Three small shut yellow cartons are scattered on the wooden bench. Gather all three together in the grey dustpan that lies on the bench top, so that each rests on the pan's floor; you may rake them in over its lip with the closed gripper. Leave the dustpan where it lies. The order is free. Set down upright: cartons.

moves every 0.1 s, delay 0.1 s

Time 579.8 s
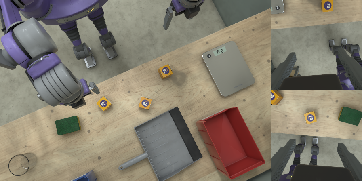C582 R462675267500600500409500459080e410652342 L538673330500600500409500458080e474636405

hold
L498508497498500499500
L496520493494500497500
L494531489489501495500
L494536486486501494500
L494536486484501494500
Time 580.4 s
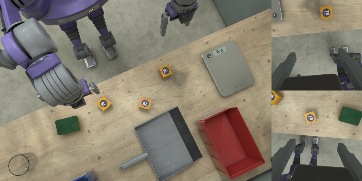C582 R462675267500600500409500459080e410652342 L537683327505599489409500459080e469634410

L495534486483501493500
L495533486483500493500
L495532487483500493500
L496531487483501493500
L497532486484501493500
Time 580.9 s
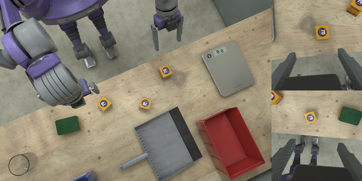C582 R462675267500600500409500459080e410652342 L534701319517590459408500460080e458633423

L497534486484501493500
L497536485484501493500
L499533487486501494500
L501528490489500496500
L501519494494500498500
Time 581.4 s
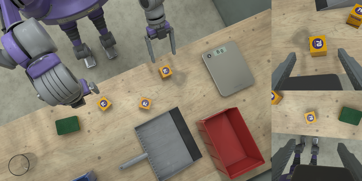C582 R462675267500600500409500459080e410652342 L533719312527572436408500462080e456633426

hold
hold
L500501499500500500500
L503511492500499500500
L506522484500498500500
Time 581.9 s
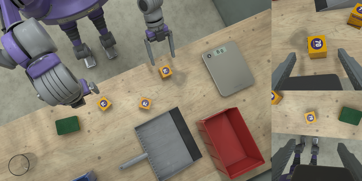C582 R462675267500600500409500459080e410652342 L533723310528569434408500461080e458633423

L508529479500498500500
L508530479
L507524484
L504516489
L502508494
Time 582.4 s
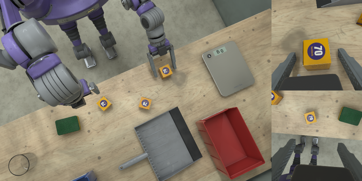C582 R462675267500600500409500459080e410652342 L537737301529569434409500459080e469635408

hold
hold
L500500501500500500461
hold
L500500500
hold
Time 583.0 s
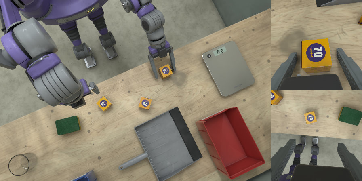C582 R462675267500600500409500459080e410652342 L537738300529569434409500459067e471636406

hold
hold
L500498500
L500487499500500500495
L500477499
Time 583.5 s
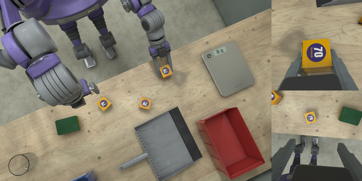C582 R462675267500600500409500459080e410652342 L537738300529569434409500459045e471636406

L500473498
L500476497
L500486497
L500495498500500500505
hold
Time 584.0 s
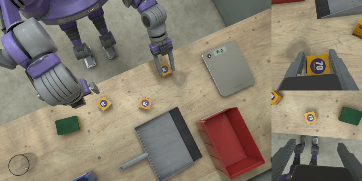C582 R462675267500600500409500459080e410652342 L537727299529570434409500459046e467634412

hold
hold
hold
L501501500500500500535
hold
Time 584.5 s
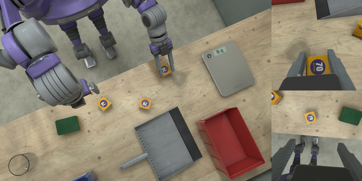C582 R462675267500600500409500459080e410652342 L538727299529570434409500459048e467634412

L500500501
hold
hold
hold
L500505501500499500500
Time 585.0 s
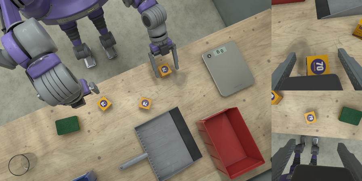C582 R462675267500600500409500459080e410652342 L538727299529570434409500459080e467634412

L499514503
L498520504500499500500
L498521505500499500500
L498519505
L498516504
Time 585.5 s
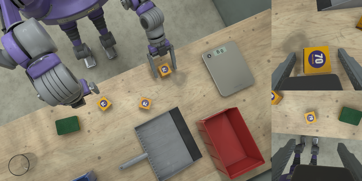C582 R462675267500600500409500459080e410652342 L537735301530569435409500458080e469635409

L499510503
L500505501
hold
L500500500
L500499500500500500496
hold
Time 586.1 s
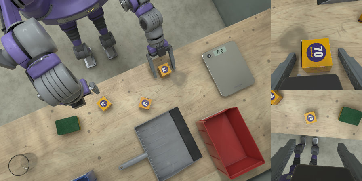C582 R462675267500600500409500459080e410652342 L537739301530569435409500458080e470635407

L500500500
L500500500500500500496
hold
L500500500500500500496
hold
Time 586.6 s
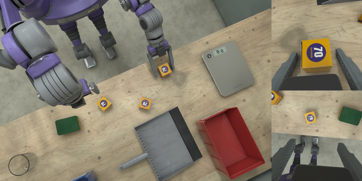C582 R462675267500600500409500459080e410652342 L537738301530569435409500458072e470635407

L500500500500500500496
hold
L500500500500500500496
hold
L500500500500500500496
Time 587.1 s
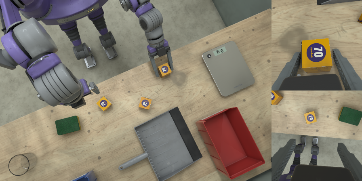C582 R462675267500600500409500459080e410652342 L537739301530569435409500458060e470635407

hold
L500500500500500500496
hold
L500500500500500500496
hold
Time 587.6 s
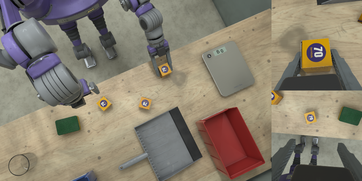C582 R462675267500600500409500459080e410652342 L537739301530569435409500458052e470635407

L500500500500500500496
hold
L500500500500500500496
hold
hold
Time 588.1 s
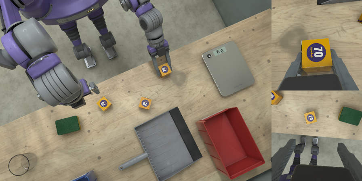C582 R462675267500600500409500459080e410652342 L537739301530569435409500458045e470635407

L500494500
L500482500
L500474499
L500473497
L500481496
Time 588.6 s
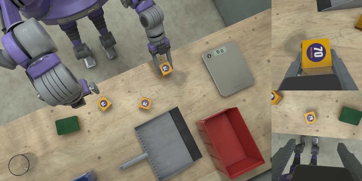C582 R462675267500600500409500459080e410652342 L537731301530570435409500458045e468634411

L501491497
L501498499
hold
hold
L502499487
L504498471
